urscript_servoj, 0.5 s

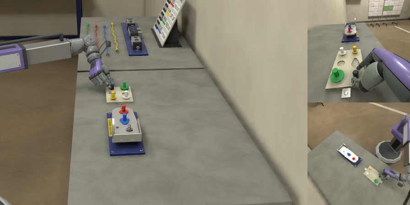R joints -46 92 183 -52 -94 145, 656 370 31, 64 2 -77, 3 -100 0, 9, tips 15 28 122, 15 67 123, 6 36 87, -9 31 78, -18 32 70. Torso joints 498. Base. Camera 1394 -1436 797, -26 88 -40, 96 29 2
servoj([-0.7997, 1.6122, 0.183, -0.9132, -1.6437, 2.5247])
rq_move(231)
set_thumb([0.015, 0.028, 0.122])
set_index([0.015, 0.067, 0.123])
set_middle([0.006, 0.036, 0.087])
set_ring([-0.009, 0.031, 0.078])
set_little([-0.018, 0.032, 0.070])
set_torso([0.498])
set_base([0.000, 0.000, 0.0000])

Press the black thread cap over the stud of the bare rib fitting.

servoj([-0.7958, 1.6071, 0.185, -0.9121, -1.6362, 2.5265])
rq_move(250)
set_thumb([0.015, 0.033, 0.122])
set_index([0.016, 0.061, 0.122])
set_ring([-0.009, 0.032, 0.077])
set_little([-0.018, 0.033, 0.071])
